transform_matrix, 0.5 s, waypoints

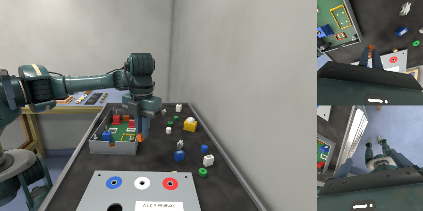R 284 51 1300, 0 0 -100, 0 -100 0, 110. L 464 376 1187, 1 1 -100, 97 23 1, 12. Base. Camera 799 80 1457, -63 69 -37, 73 68 3
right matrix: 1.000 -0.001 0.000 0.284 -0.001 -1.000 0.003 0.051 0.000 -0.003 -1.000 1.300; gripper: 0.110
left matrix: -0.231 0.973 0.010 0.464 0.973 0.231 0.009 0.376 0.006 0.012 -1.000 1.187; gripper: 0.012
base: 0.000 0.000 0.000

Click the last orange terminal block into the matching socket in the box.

right matrix: 1.000 -0.001 0.000 0.284 -0.001 -1.000 0.003 0.052 0.000 -0.003 -1.000 1.300
left matrix: 0.607 0.795 0.003 0.370 0.795 -0.607 -0.003 0.348 0.000 0.004 -1.000 1.183; gripper: 0.000
